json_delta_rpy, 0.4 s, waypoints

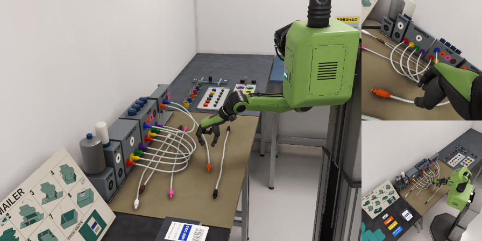R 368 -264 930, 10 1 -100, 94 -33 9, 26, tips 16 26 124, 24 67 125, 6 67 125, -10 40 66. Base. Camera 485 1150 1720, -1 -90 -43, -100 4 -6

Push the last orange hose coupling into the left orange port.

{"arm": {"position": {"x": -0.5, "y": 1.5, "z": 0.1}, "rotation": {"roll": -0.1, "pitch": -0.1, "yaw": -0.1}, "grip": 0.28, "thumb": {"thumb_x": -0.1, "thumb_y": 0.1, "thumb_z": 0.0}, "index": {"index_x": 0.0, "index_y": -0.1, "index_z": 0.0}, "middle": {"middle_x": 0.0, "middle_y": -0.1, "middle_z": 0.0}, "ring": {"ring_x": 0.0, "ring_y": 0.0, "ring_z": 0.1}}, "base": {"forward": -39.6, "left": -2.4, "turn_left": 7.0}}
